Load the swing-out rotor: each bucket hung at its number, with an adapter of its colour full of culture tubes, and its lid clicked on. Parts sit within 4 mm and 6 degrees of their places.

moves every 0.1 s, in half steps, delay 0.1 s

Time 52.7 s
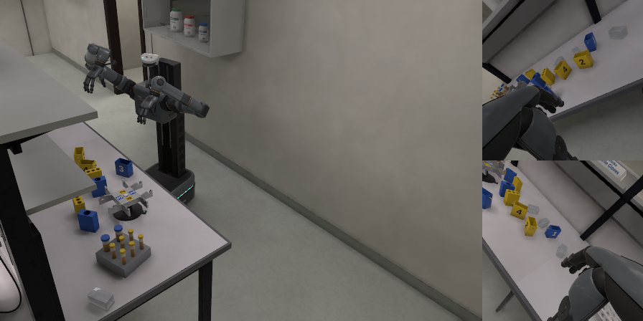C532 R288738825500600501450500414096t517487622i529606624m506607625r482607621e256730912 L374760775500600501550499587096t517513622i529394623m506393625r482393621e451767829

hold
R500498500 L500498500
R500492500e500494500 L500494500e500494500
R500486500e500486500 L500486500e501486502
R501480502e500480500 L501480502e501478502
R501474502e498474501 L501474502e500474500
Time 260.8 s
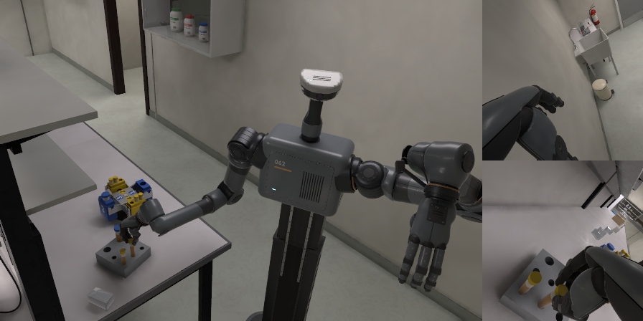C532 R408768532499600500413499550013t517532623i525562624m506561624r487540559e502738573 L598645394500600501540499592096t517513622i529394623m506393625r482393621e668652456

R497396511e471494503
R495392525499502498500t502517494i499492497m500491496r500501499e467492502
R488400548r500501499
R482416570500502500500r500501499
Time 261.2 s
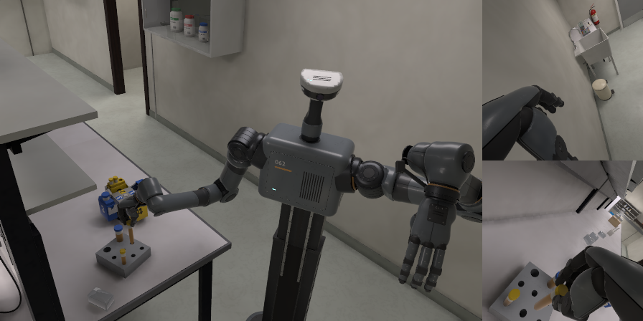C532 R406748538499600500414499551012t517533623i525562624m506561625r487542557e496736574 L598646394500600501540499592096t517513622i529394623m506393625r482393621e668652456

R478442591r500501499
R474462604501502502500
R474480613e508482546
R475494615501504502500e512482545
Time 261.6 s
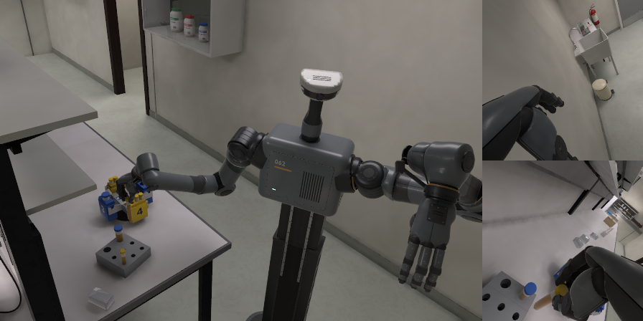C532 R400738563498600500415499552012t517533623i525562624m506561625r486543556e496732582 L598645394500600501540499592096t517513622i529394623m506393625r482393621e668652456

R472500613e512482538
R472502611e509480535
R475500602503502501500
R480500590
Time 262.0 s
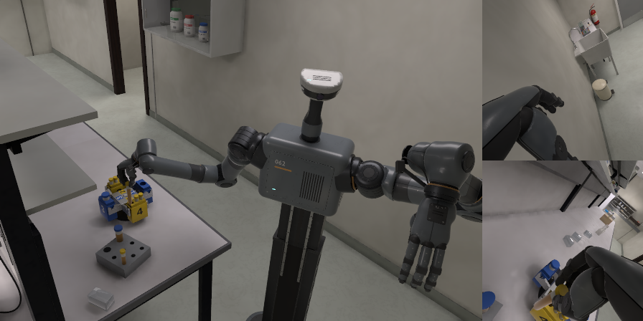C532 R394738587498600501416498554012t517533623i525562624m506561625r486543556e497728590 L598645394500600501540499592096t517513622i529394623m506393625r482393621e668652456

R485500565
R490500541
R496500520
hold
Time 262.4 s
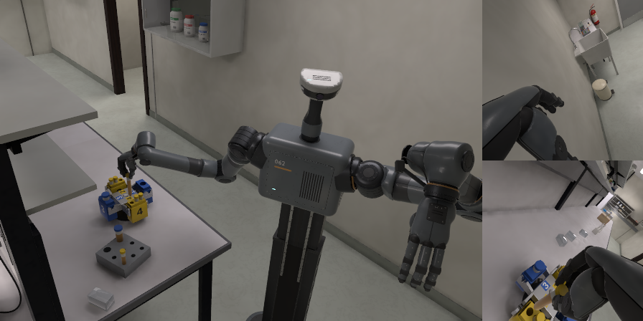C532 R393739595498600501416498554012t517533623i525562624m506561625r486543556e497726592 L598645394500600501540499592096t517513622i529394623m506393625r482393621e668652456

hold
hold
R503502497
R505508496503500501500
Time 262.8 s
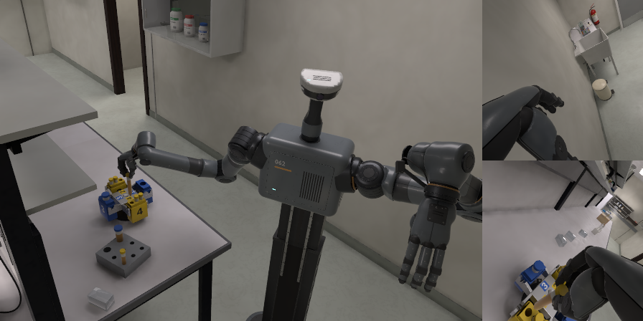C532 R393739594498600501416497554012t517533623i525562624m506561625r486543556e498727592 L598645394500600501540499592096t517513622i529394623m506393625r482393621e668652456

R504520499
R502532499
R500540500
R500540500
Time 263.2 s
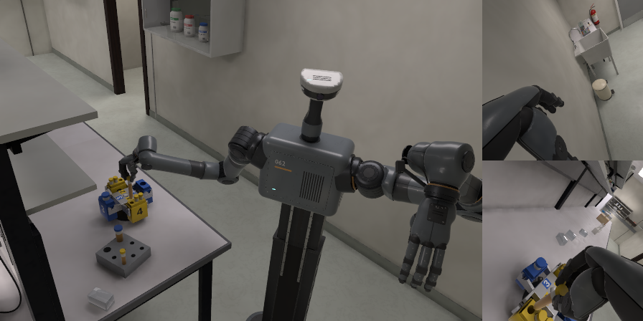C532 R393746594497600502416496554012t517533623i525562624m506561625r486543556e500728591 L598645394500600501540499592096t517513622i529394623m506393625r482393621e668652456

R500532500
R500526500
R500536500
R500550500e511506496
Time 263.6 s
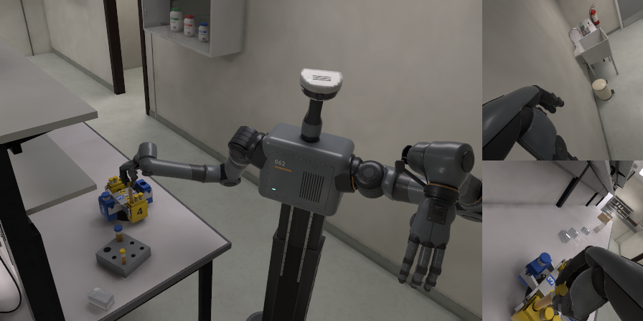C532 R393753594497600502416497554012t517533623i525562624m506561625r486543556e502730590 L598645394500600501540499592096t517513622i529394623m506393625r482393621e668652456

R500556500e513506496
R500556500
R500556500
R502554499
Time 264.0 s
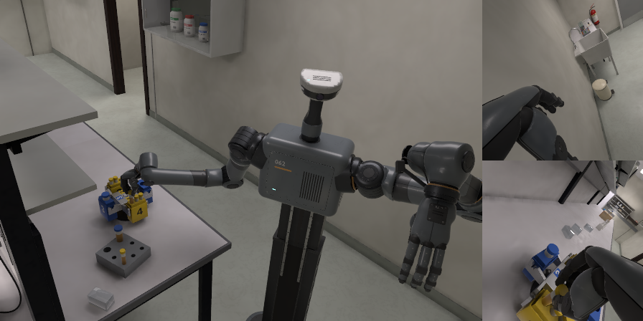C532 R393765594497600502416497554012t517533623i525562624m506561625r486543556e505731588 L598645394500600501540499592096t517513622i529394623m506393625r482393621e668652456

R502536499
R500518500
R500508500
hold
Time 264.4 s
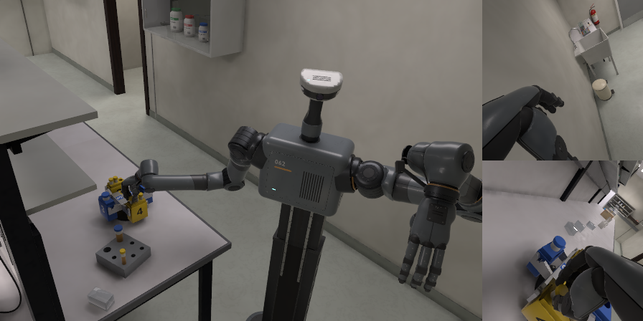C532 R393771594497600502416496554012t517533623i525562624m506561624r486543556e505732587 L598645394500600501540499592096t517513622i529394623m506393625r482393621e668652456

hold
Rt502515495
R500502500t501507498i500496499m500495498
Rt499500500i500501500m500501500
Rt500499500
R500498500t500499500i500502500m500502500
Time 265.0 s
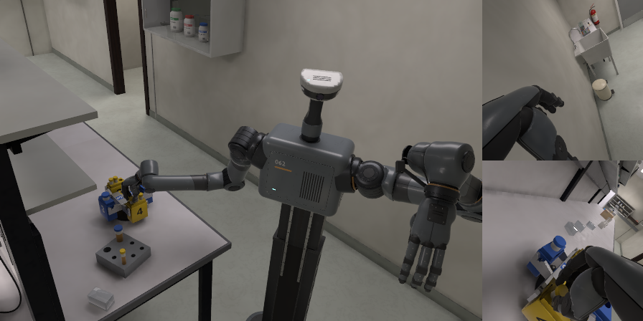C532 R393771594497600502416496554015t516531623i525563624m506562625r486543556e505732587 L598645394500600501540499592096t517513622i529394623m506393625r482393621e668652456

R500482500t500498500i500502500m500502500
R498464494500498500500t500497500i500503500m500503500
R498458461500490500500t500491500i501509500m500510500r500499504
R497462423500478500500t500486501i501514501m500515500r500499505
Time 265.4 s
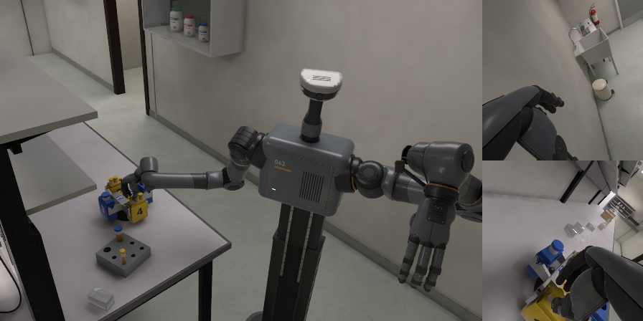C532 R393765591497600502414497551024t516527623i525568624m506567625r487542557e505732587 L597645394500600501540499592096t517513622i529394623m506393625r482393621e668652456

R497472394499466498500t500482501i502518501m500518500r500499505e489498499
R496484380499458498500t500481500i502518500m500518500r500499505e487498500
R494490374500452500500r500499505e482498497
R494494374497446499500
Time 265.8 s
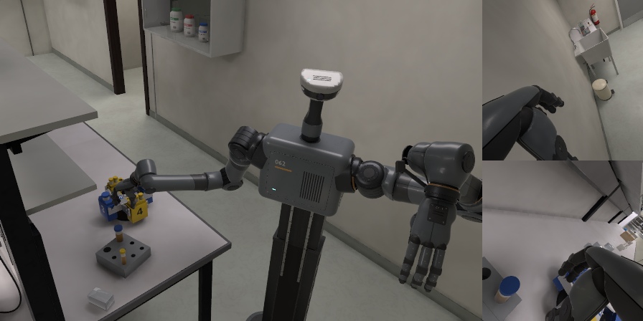C532 R392760562497600501402497517069t516504624i528590625m506590625r487540565e502731586 L598646394500600501540499592096t517513622i529394623m506393625r482393621e668652456

R494496374497442499500r500500502
R494498374499440498500m500501500
R496498373499438498500
R496500373498438501500
